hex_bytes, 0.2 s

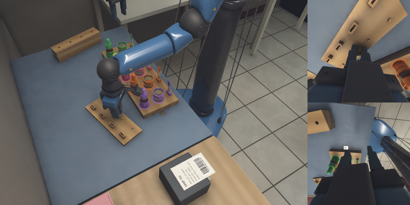R -165 647 1073, 0 100 0, 71 0 70, 46. L -140 761 573, 0 100 0, 27 0 96, 16. Base. Camera 792, 0 77 63, 100 0 0

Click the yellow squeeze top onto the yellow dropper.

800800800800800800839800800800800800800FFF800800800
